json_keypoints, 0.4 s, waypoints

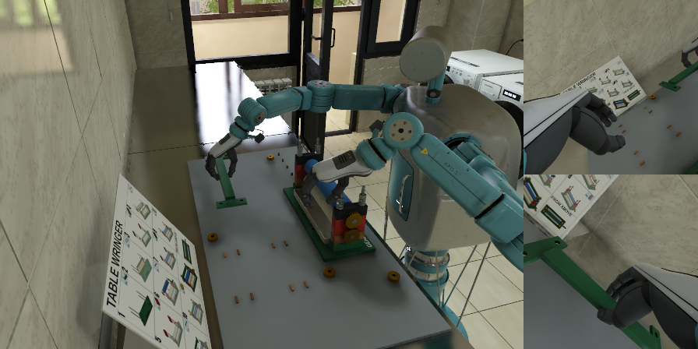R 706 -5 102, 0 0 -100, 97 25 0, 24, tips 15 28 124, 20 67 125, 4 67 125. L 452 366 254, 18 -21 -96, -97 -20 -13, 29, tips 15 -25 124, 21 -68 125, 4 -69 125. Base. Camera 560 1052 713, 2 -87 -50, -100 -1 -2
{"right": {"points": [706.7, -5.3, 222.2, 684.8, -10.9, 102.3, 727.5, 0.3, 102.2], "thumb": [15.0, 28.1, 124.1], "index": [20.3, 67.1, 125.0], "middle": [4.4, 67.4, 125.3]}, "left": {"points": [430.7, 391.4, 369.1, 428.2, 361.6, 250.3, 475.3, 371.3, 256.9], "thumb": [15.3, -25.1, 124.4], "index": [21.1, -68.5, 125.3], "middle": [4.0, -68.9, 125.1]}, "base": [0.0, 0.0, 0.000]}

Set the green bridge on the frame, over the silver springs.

{"right": {"points": [648.9, 55.3, 304.3, 634.2, 51.5, 184.3, 662.5, 58.9, 184.2], "thumb": [18.0, 54.6, 114.4], "index": [20.0, 49.7, 119.6], "middle": [4.8, 57.3, 121.8]}, "left": {"points": [430.2, 391.5, 369.1, 427.7, 361.8, 250.4, 474.8, 371.4, 256.8], "thumb": [14.9, -24.4, 124.4], "index": [21.1, -68.6, 125.3], "middle": [4.1, -68.1, 125.0]}, "base": [0.1, 0.0, 0.000]}
